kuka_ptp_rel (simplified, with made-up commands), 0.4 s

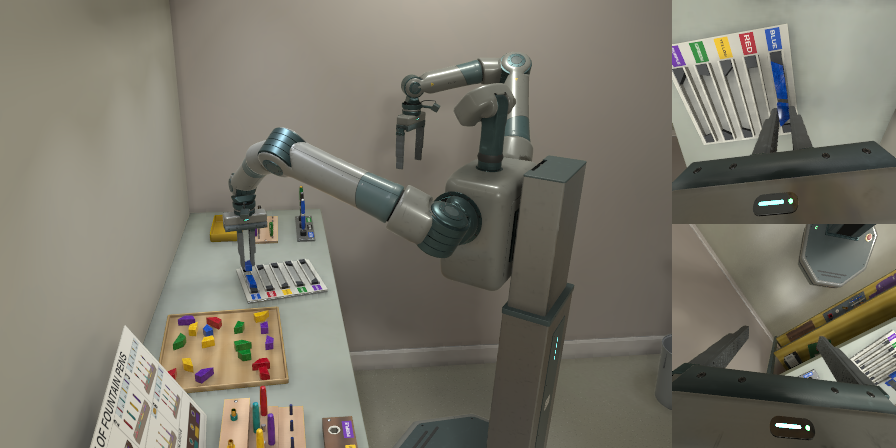R joints -18 132 29 116 -52 78 -141, 469 -359 304, 0 0 -100, 0 100 0, 128. L joints 115 17 -147 74 -46 57 173, 726 215 68, 0 0 -100, 62 79 0, 19. Torso joints 647. Base. Camera -452 1459 886, 52 -77 -38, -83 -56 0

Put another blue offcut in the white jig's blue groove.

L: PTP_REL {A1 -0.61, A2 0.03, A3 -0.11, A4 -0.10, A5 -0.25, A6 -0.52, A7 0.01}
L: GRIP(0.0)
